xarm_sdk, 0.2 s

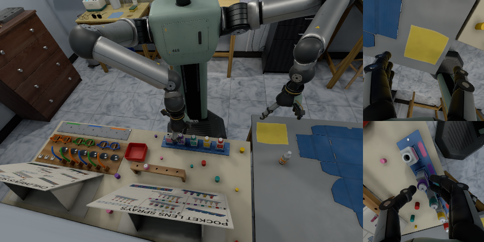R 470 -54 856, 0 0 -100, -83 56 0, 29, tips 0 -24 145, 23 22 147, 0 22 147, -23 99 132. L 418 393 890, -1 0 -100, 4 -100 0, 126, tips 0 76 145, 23 -74 147, 0 -74 147, -23 -74 147. Base. Camera 916 24 1557, -60 -9 -79, 1 99 -12
right.set_servo_cartesian([469.6, -54.1, 856.3, 180.0, 0.0, -124.0])
right.set_gripper_position(192)
right.move_thumb(0.0, -24.4, 145.0)
right.move_index(23.0, 21.7, 146.8)
right.move_middle(0.0, 21.9, 147.1)
right.move_ring(-23.0, 99.3, 132.1)
left.set_servo_cartesian([418.5, 393.0, 889.9, -179.8, 0.3, 2.6])
left.set_gripper_position(850)
left.move_thumb(0.0, 75.7, 144.9)
left.move_index(23.0, -74.0, 146.6)
left.move_middle(0.0, -74.0, 146.6)
left.move_ring(-23.0, -74.0, 146.5)
base.move(0.0, 0.0, 0.0)

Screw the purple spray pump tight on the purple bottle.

right.set_servo_cartesian([465.1, -52.9, 856.6, 179.9, -0.1, -94.5])
right.set_gripper_position(188)
right.move_thumb(0.0, -23.8, 145.0)
right.move_index(23.0, 21.8, 146.9)
right.move_middle(0.0, 22.1, 147.0)
right.move_ring(-23.0, 102.4, 129.0)
left.set_servo_cartesian([418.5, 393.0, 889.8, -179.8, 0.3, 2.6])
base.move(-0.1, -0.1, 0.0)
